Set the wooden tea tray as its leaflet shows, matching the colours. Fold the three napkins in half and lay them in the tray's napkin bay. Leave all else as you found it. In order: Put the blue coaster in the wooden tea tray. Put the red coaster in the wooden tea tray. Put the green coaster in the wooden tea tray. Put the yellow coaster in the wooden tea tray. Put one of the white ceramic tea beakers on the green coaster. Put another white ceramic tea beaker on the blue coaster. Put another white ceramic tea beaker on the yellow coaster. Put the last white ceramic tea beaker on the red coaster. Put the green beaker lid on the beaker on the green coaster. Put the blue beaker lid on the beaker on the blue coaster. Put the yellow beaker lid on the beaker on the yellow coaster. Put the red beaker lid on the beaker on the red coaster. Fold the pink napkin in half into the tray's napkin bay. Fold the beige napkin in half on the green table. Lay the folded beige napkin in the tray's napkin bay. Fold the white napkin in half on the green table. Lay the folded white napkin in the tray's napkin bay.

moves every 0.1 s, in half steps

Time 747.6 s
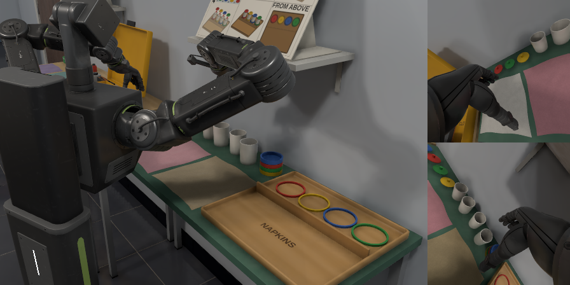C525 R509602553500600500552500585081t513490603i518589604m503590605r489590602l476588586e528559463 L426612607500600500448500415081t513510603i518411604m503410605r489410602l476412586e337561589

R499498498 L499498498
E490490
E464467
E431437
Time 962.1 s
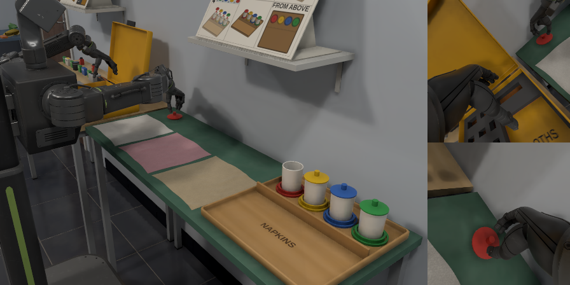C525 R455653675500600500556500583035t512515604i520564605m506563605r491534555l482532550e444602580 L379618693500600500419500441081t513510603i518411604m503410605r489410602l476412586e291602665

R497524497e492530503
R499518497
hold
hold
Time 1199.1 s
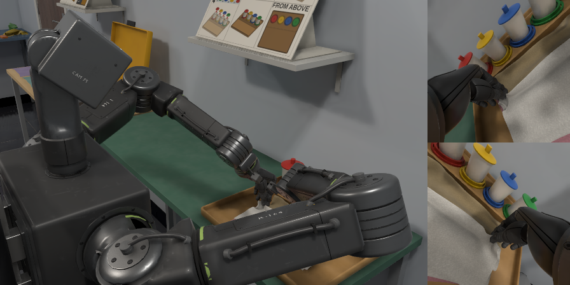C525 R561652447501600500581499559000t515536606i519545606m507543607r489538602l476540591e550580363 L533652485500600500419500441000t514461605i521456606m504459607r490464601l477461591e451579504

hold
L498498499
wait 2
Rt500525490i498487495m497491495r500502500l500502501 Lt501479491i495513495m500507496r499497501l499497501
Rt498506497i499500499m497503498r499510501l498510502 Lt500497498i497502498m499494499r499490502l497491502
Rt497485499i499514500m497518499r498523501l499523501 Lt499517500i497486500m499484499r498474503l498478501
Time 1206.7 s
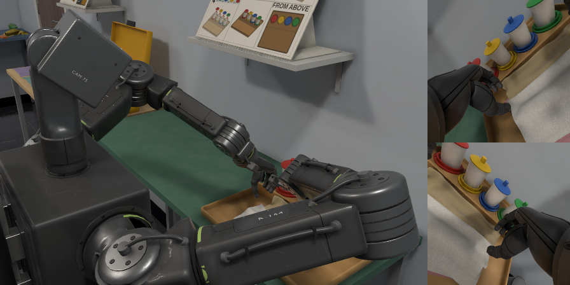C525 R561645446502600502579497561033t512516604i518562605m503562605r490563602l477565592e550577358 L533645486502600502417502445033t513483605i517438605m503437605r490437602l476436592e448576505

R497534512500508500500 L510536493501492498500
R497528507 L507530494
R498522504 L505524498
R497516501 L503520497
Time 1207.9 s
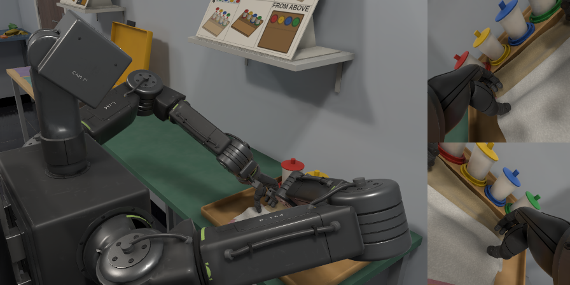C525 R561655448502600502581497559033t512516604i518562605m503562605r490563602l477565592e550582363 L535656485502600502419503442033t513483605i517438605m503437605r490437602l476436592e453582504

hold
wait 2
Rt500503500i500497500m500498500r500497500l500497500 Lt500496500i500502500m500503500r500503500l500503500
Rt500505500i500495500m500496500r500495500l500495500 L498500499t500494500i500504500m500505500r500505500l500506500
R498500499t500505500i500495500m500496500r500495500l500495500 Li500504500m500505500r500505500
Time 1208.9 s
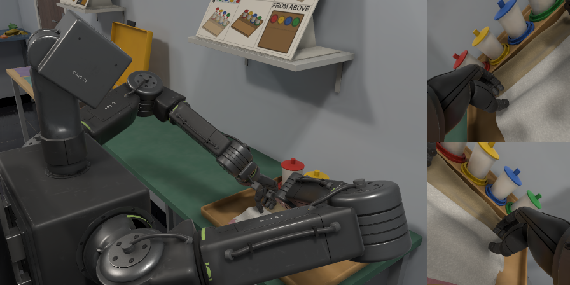C525 R560656447502600502581497559018t512524605i518553605m503555605r490554602l477556592e551582363 L534657485502600502419503442017t513475605i517445605m503446605r490446602l477445592e453582504

Rt500504500i500495500m500496500r500494500l500495500 L496500498t500495500i500504500m500505500r500505500l500505500
R498500499t500504500i500495500m500496500r500494500l500495500 L496500498498498499500t500495500i500504500m500505500r500505500l500505500
Rt500505500i500494500m500496500r500494500l500495500 Lt499495500i500505500m500505500r500505500l500505500
R496500498t500505500i500494500m500495500r500494500l500495500 L497500497t499494500i500505500m500505500r500505500l500505500
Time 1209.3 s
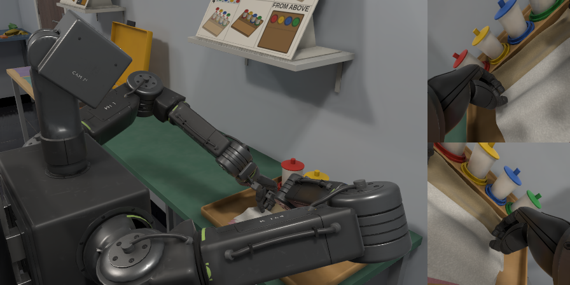C525 R560656447503600502581497559008t513528605i518547606m503550605r490547603l477550592e551583363 L534657485503600502419503441006t513469605i517449605m503452605r490452602l477451592e453582504

Rt500505500i500494500m500495500r500494500l500495500 L497500497500500500500t500494500i500505500m500505500r500505500l500505500
R496500498t500505500i500494499m500495500r500494499l500495500 Lt500494500i500505500m500506500r500506500l500505500
Rt500505500i500494498m500495500r500495499l500495500 L496500498t500493499i500505500m500506500r500506500l500505500
Rt500506500m500495500l501495500 Lt500495499i500506500m500506500r500506500l500505500
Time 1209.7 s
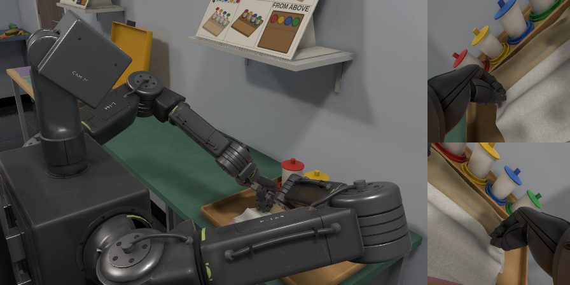C525 R560657447503600502581497559000t513532605i518542606m503545605r489540602l476544592e551583363 L534657485502600502419503441000t512464605i518454606m503458606r489458603l476457592e453583504

R498500499t500507500m500495500l501496500 Li500506499
Rt500509499m500494500 Li500506498m500502499l501502500
Rt501509497i499499500m500498499 L498500499t501489497i499505498m501504498
Rt502520493i498493497m501494497 Lt502480493i499509497m501505497
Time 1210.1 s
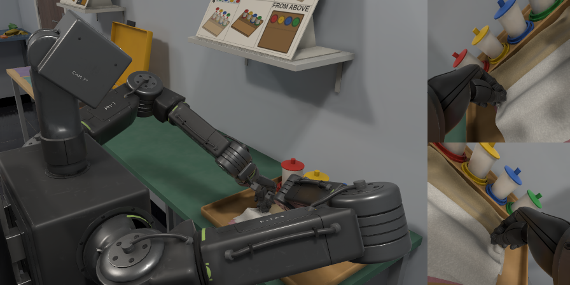C525 R560657447503600502581497559000t512535606i518541605m503542607r489538602l477540592e551583363 L534657485502600502419503441000t512464606i518457606m503460606r490462603l477460592e453583504

Rt503527488i498487494m501492495 Lt503473489i498513495m501508496
Rt504527488 Lt504473488i499514494
hold
Lt505475489
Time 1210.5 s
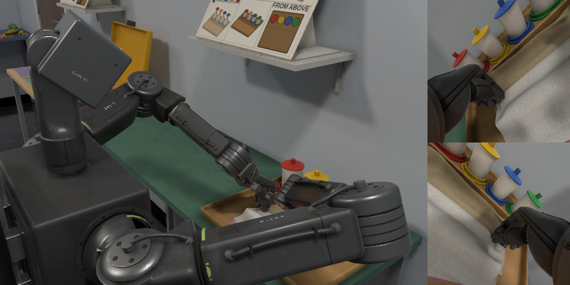C525 R560657447503600502581497559000t511538605i517541605m503543607r489538602l477540592e551583363 L534657485502600502419503441000t511460604i513454606m502461606r490462603l477461592e453583504

Ri499486494
hold
Lt505476489
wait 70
R498494499 L500494500
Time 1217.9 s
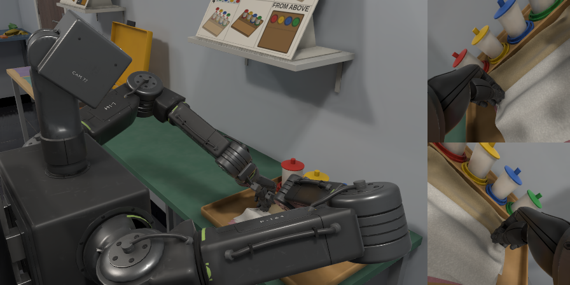C525 R560657447503600502581497559000t511538605i517541605m503543607r489538602l477540592e551583363 L534657485502600502419503441000t511460604i514454606m502461606r490462603l477461592e453583504

R500490500 L500490500
R502486501 L502486501
R502486501 L502484501
R502486501 L502484501m502507496
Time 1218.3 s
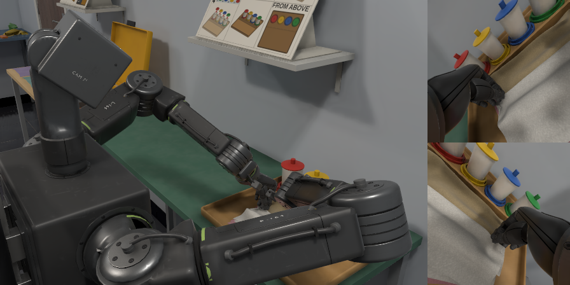C525 R560655447503600502581497559000t511538605i517541605m503543607r489538602l477540592e550582363 L534656485502600502419503441000t511460604i514454606m502461606r490462603l477461592e452582504

R502486501 L502484501501500498500
R501484503 L502484501
R501486503 L502486501
L502488501
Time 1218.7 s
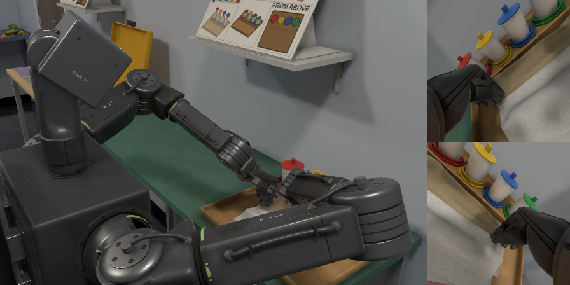C525 R561653448503600502581497559000t511538605i517541605m503543607r489538602l477540592e550581363 L535654485503600502419504441000t511460604i514454606m502461606r490462603l477461592e452581504

R500494500 Lt502501500i504504499m501497499r500497500l500498500
Lt502504500i504503500r500496500l500496500
L498498499t501504500
Lt500502499
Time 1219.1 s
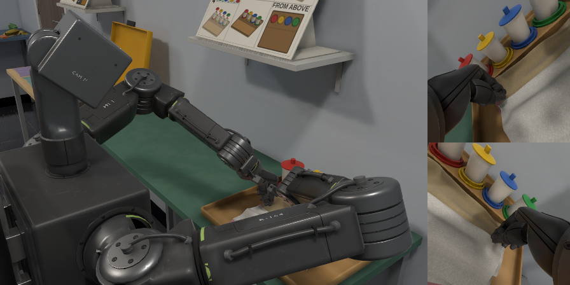C525 R561653448503600502581497559000t511538605i517541605m503543607r489538602l477540592e550581363 L535653485503600502419504441000t512462605i518454606m503459605r490459602l477458592e452581504

Lt500499499i500502499
R498498499 Lt500496498i500502499m500501500
Lt501495498
Li500501500
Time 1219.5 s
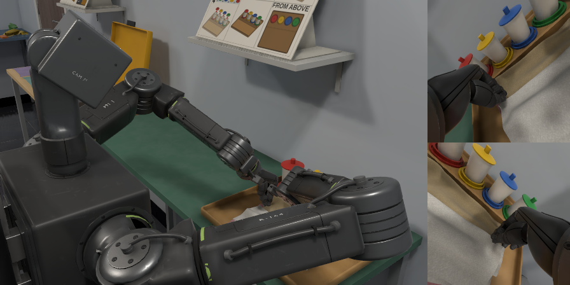C525 R561652448503600502581497559000t511538605i517541605m503543607r489538602l477540592e550581363 L535653485503600502419504441000t512465604i518459605m503459605r490458603l477457592e452581504

hold
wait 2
Lt501498499i499500500m500499500r500498500l500498500
L498500499499500502500t500506500i500491502m500492501r500493500l499493500
Lt500514500i501487501m500489500r500489500l499486500
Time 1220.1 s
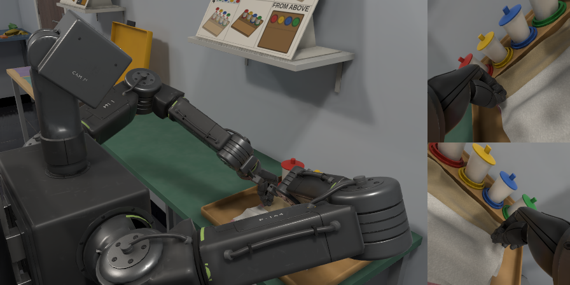C525 R561652448503600502581497559000t511538605i517541605m503543607r489538602l477540592e550581363 L535653485503600502419503441000t512465604i518456606m503457605r490456602l477455592e452581504

Lt500515500i501486501m501488500r500486500l500488500
L498498499499500502500i500488499m501490499r500490500
Li499494498m500493500r500494500l501495500
L498498499499500502500m500496500
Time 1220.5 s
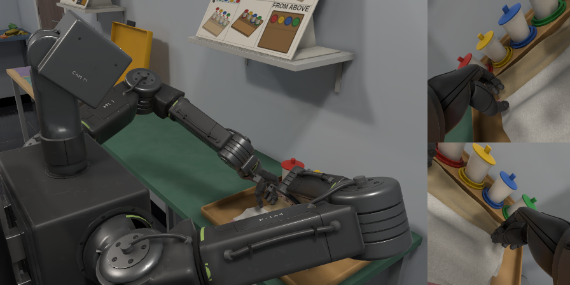C525 R561652448503600502581497559000t511538605i517541605m503543607r489538602l477540592e550581363 L535653485502600501419502441023t512479604i518442607m504445605r490443602l477443592e452581504

L498500499t501500501i499501499
L498500499499500502500i500501500
L498500499497500501500
hold
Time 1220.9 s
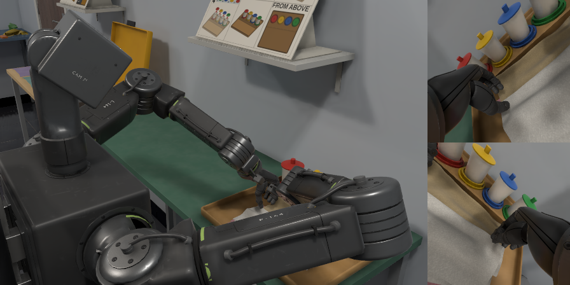C525 R561652448503600502581497559000t511538605i517541605m503543607r489538602l477540592e550581363 L535653485501600501419501441025t513479605i518442605m503442605r489442602l477440592e452581504

L498500499499500502500
L498500499499500502500
L498500499498500504500
hold
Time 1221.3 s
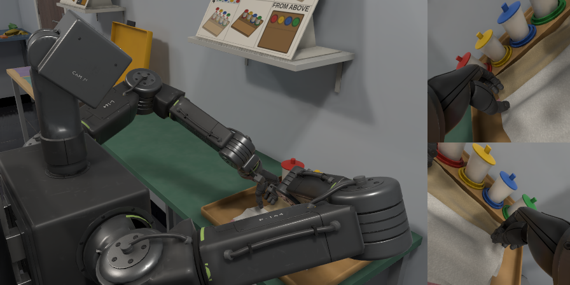C525 R561652448503600502581497559000t511538605i517541605m503543607r489538602l477540592e550581363 L535653485500600500419500441025t513479605i518442605m503442605r489442602l477440592e452581504

hold
L498498499499500502500
hold
L498498499499500502500
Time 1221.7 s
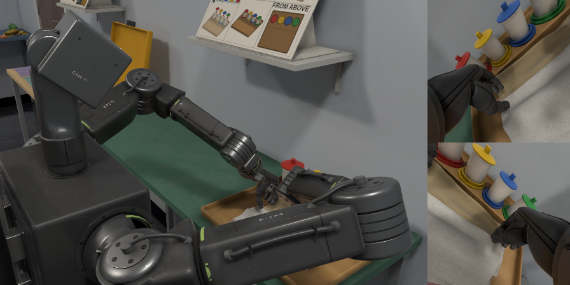C525 R561652448503600502581497559000t511538605i517541605m503543607r489538602l477540592e550581363 L535653485499600499419498441025t513479605i518442605m503442605r489442602l477440592e453581504

L498500499
L498500499497500501500e503496497
hold
L498500499499500502500
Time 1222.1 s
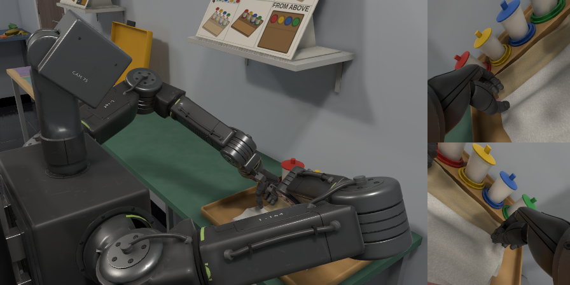C525 R561652448503600502581497559000t511538605i517541605m503543607r489538602l477540592e550581363 L535653486498600498419497441025t513479605i518442605m503442605r489442602l477440592e453580504

L498498499499500502500
hold
L496498498499500502500
L496500498498500504500
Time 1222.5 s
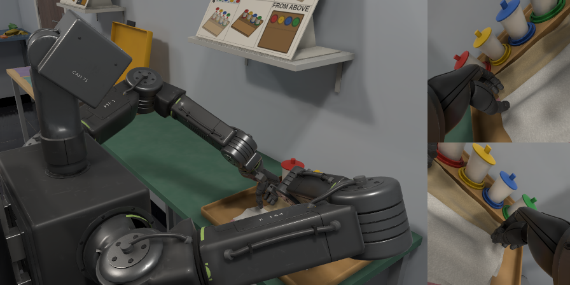C525 R561652448503600502581497559000t511538605i517541605m503543607r489538602l477540592e550581363 L535653486497600498419496441025t513479605i518442605m503442605r489442602l477440592e453580503

hold
hold
L498500499497502501500
hold
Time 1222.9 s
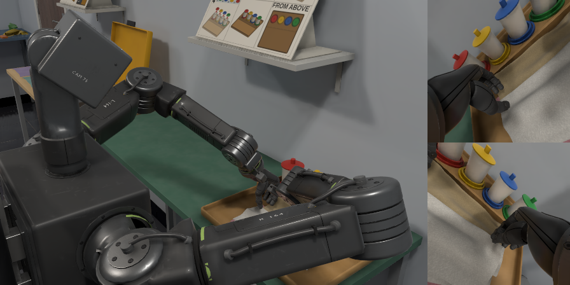C525 R561652448503600502581497559000t511538605i517541605m503543607r489538602l477540592e550581363 L535653485495600497419494441025t513479605i518442605m503442605r489442602l477440592e453580503

L498498499497500501500
L498498499499500502500
L498498499499500502500
L498500499499500502500
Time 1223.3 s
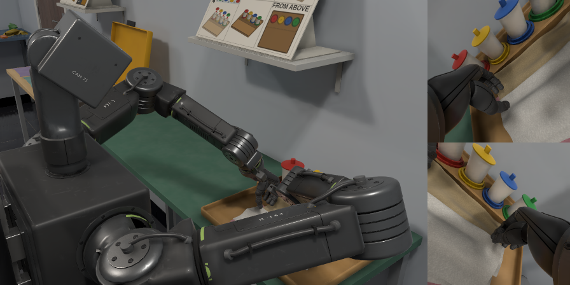C525 R561652448503600502581497559000t511538605i517541605m503543607r489538602l477540592e550581363 L534653485494600496419493442025t513479605i518442605m503442605r489442602l477440592e453580503

L498500499499500502500
L498502499
L498504499499500502500
L499506497
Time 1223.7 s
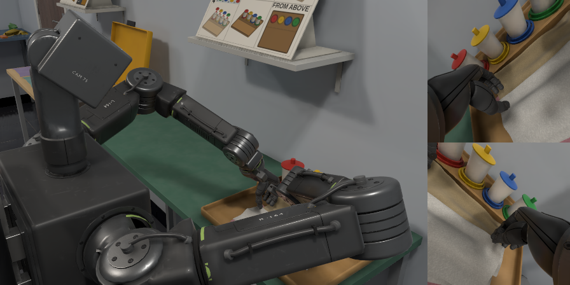C525 R561652448503600502581497559000t511538605i517541605m503543607r489538602l477540592e550581363 L534654485493600495419492442025t513479605i518442605m503442605r489442602l477440592e453580503

L499510497
L498512499
L498514499
L498514499
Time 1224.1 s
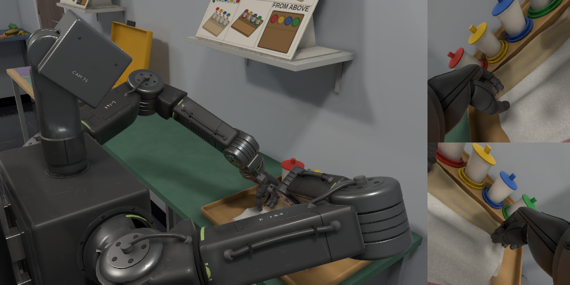C525 R561652448503600502581497559000t511538605i517541605m503543607r489538602l477540592e550581363 L534656485493600495419491442025t513479605i518442605m503442605r489442602l477440592e454581503

L498514499
hold
hold
hold
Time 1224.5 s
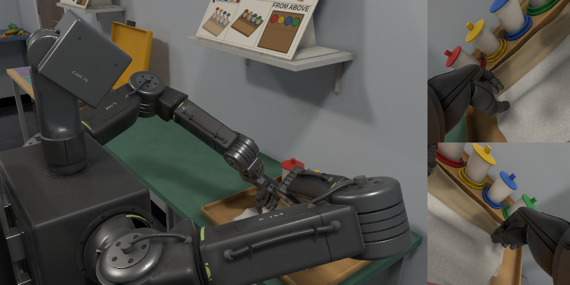C525 R561652448503600502581497559000t511538605i517541605m503543607r489538602l477540592e550581363 L535658485493600495419491442025t513479605i518442605m503442605r489442602l477440592e454582503

hold
Lt500497500i500503500m500503500r500504500l500502500
L496500498t500494500i500505500m500505500r500506500l500505500
Li500505500
Lt500495500i500506500m500505500r500506500l500505500
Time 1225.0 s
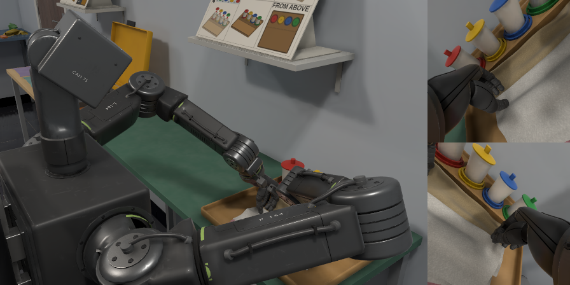C525 R561652448503600502581497559000t511538605i517541605m503543607r489538602l477540592e550581363 L534658485493600495419491442016t513475605i518446605m503446605r489447603l477444592e454583503

L497498497t500495500i500506500m500505500r500506500l500506500
L497498497t500495500i500506500m500505500r500506500l500506500
L497498497t500495500i500506500m500505500r500506499l500506500
Lt500495500i500506500m500505500r500506499l500506500
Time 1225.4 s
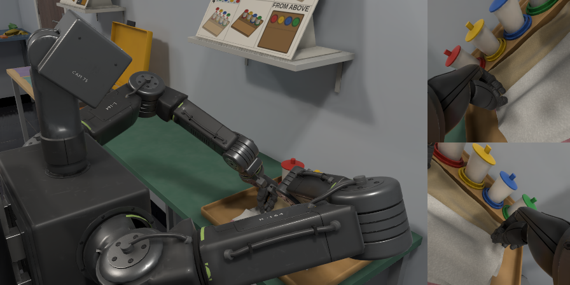C525 R561652448503600502581497559000t511538605i517541605m503543607r489538602l477540592e550581363 L534658485493600495419491442004t513469605i518453606m503452605r489454602l477451592e454582503

L495498498t500495500i500506499m500505500r500506500l500506500
Lt500495500i500507499m500505500r500505500l500506500
Lt500494500i500506499m500505500r500504500l500506499
L497500497t500493500m500505500
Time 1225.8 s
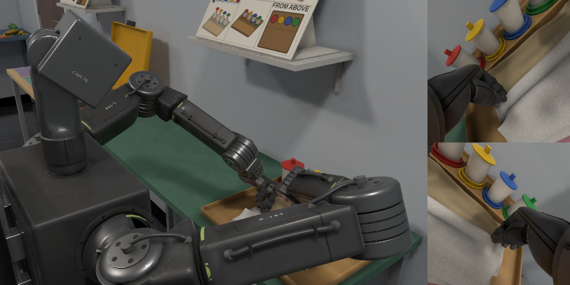C525 R561652448503600502581497559000t511538605i517541605m503543607r489538602l477540592e550581363 L534658485493600495419491442000t513466606i518458606m503458606r489460602l476458592e454582503

Lt500492498i499503499m500501499
Lt502482494i498509497m500506498
Lt503473489i498513494m501508496
Lt504472488i498515493
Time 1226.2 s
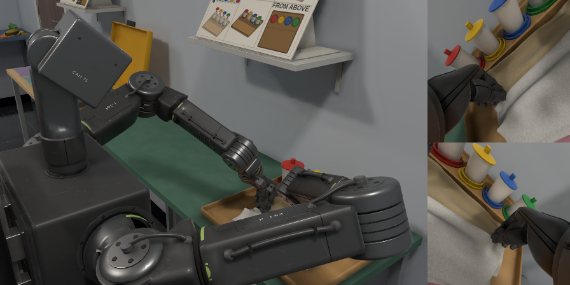C525 R561652448503600502581497559000t511538605i517541605m503543607r489538602l477540592e550581363 L534658485493600495419491442000t511463605i518458605m503459606r489462602l476460591e454582503

Lm501508496
hold
hold
hold
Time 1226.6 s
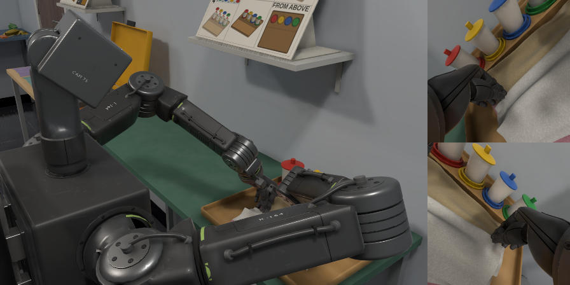C525 R561652448503600502581497559000t511538605i517541605m503543607r489538602l477540592e550581363 L534658485493600495419491442000t511460604i518458606m503460606r489462602l476460591e454582503

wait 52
R500498500 L500494500
R502498501 L500490500
L502486501500498500500
R503498503 L501484503
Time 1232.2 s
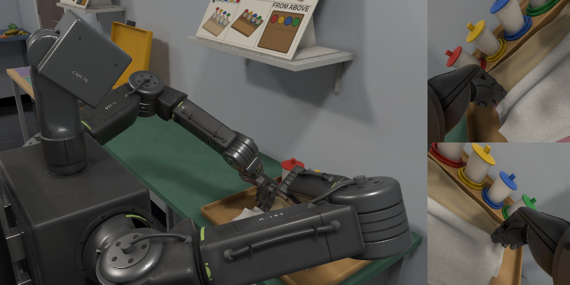C525 R562652448503600502581497559000t511538605i517541605m503543607r489538602l477540592e550581363 L534657485493600495419491441000t511460604i518458606m503460606r489462602l476460591e454582503

R503498503 L503484503
R503498503 L503486503501500498500
R503498503499500497500 L505488504
L505488504502500496500
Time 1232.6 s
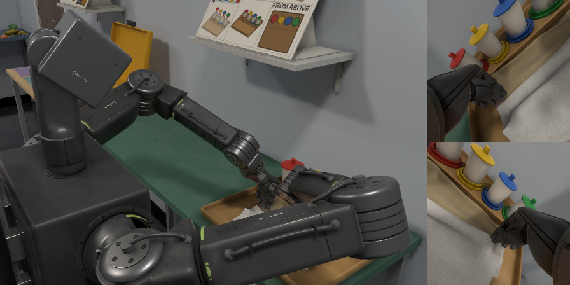C525 R562652449503600502581496559000t511538605i517541605m503543607r489538602l477540592e550581364 L535655486493600495420492441000t511460604i518458606m503460606r489462602l476460591e454581503

R504498502 L505488504504500495500t501503500i499501500m500499499r500496500l501496500
R504498502500500500500 L505490504504500495500t501504500i500501500
R504498502 L505490504504500495500i500501500m500498500r500497500
R504498502 L505492502502500495500t500500499
